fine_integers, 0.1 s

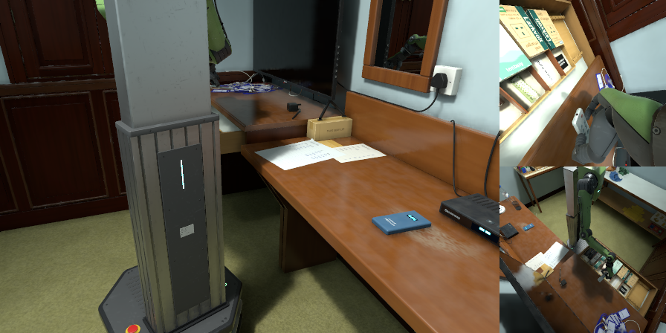R 512 -547 892, -31 -43 -85, 92 -35 -16, 17, tips 16 24 107, 18 68 108, 6 45 64, -10 42 57. Base. Camera -1014 390 1226, 74 -55 -39, -60 -80 0
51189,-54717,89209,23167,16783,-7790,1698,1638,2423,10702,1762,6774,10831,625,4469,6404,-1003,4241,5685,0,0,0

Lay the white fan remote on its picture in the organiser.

51103,-54707,89272,23162,16772,-7771,176,1658,2630,10581,1844,6171,10615,627,4467,6414,-1005,4238,5693,4530,68,312
